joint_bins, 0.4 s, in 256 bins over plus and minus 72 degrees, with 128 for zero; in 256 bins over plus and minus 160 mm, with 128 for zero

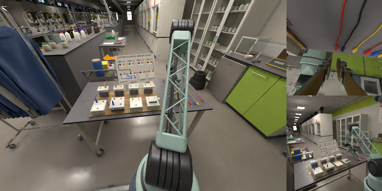R joints 67 54 88 -16 98 -12, 180 -582 79, -58 66 -47, -74 -67 -1, 20. Torso joints 25. Base. Camera 31 141 645, 46 -62 -63, -80 -60 0

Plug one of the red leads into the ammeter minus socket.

128 129 128 128 127 128 28 128 128 128 128
